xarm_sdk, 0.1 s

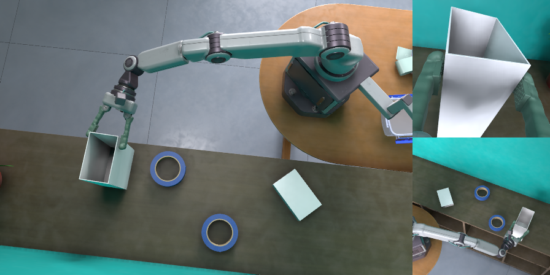R 655 -227 190, 85 50 -17, 51 -86 1, 82. Camera 570 107 1200, -13 -16 -98, -78 63 0
arm.set_servo_cartesian([654.5, -227.1, 189.5, 177.1, -80.4, 33.4])
arm.set_gripper_position(696)

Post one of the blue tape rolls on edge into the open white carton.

arm.set_servo_cartesian([653.7, -227.7, 192.4, 178.1, -80.8, 30.9])
arm.set_gripper_position(663)
